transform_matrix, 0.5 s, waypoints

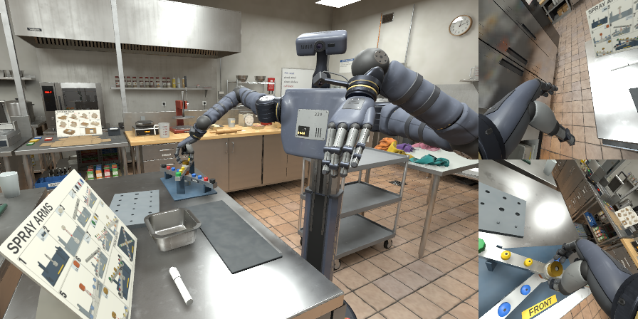R 236 -606 1038, -1 1 -100, 39 -92 -2, 40, tips 15 19 124, 24 74 126, 6 74 125, -10 40 65, -21 39 59. L 563 237 1248, 0 0 -100, -100 0 0, 96, tips 15 12 123, 21 -106 124, 4 -106 125, -13 -107 122, -28 -104 102. Base. Camera 1100 383 1392, -77 -58 -26, -60 80 1
right matrix: 0.921 0.389 -0.014 0.236 0.389 -0.921 0.013 -0.606 -0.008 -0.017 -1.000 1.038; gripper: 0.040; thumb: 0.015 0.019 0.124; index: 0.024 0.074 0.126; middle: 0.006 0.074 0.125; ring: -0.010 0.040 0.065; little: -0.021 0.039 0.059
left matrix: 0.001 -1.000 -0.001 0.563 -1.000 -0.001 0.000 0.237 0.000 0.001 -1.000 1.248; gripper: 0.096; thumb: 0.015 0.012 0.123; index: 0.021 -0.106 0.124; middle: 0.004 -0.106 0.125; ring: -0.013 -0.107 0.122; little: -0.028 -0.104 0.102
base: 0.000 0.000 0.000

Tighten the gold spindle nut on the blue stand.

right matrix: 0.531 0.847 -0.001 0.237 0.847 -0.531 0.014 -0.606 0.011 -0.008 -1.000 1.039; middle: 0.006 0.073 0.125; ring: -0.010 0.040 0.066
left matrix: 0.000 -1.000 -0.001 0.563 -1.000 0.000 0.000 0.237 0.000 0.001 -1.000 1.248
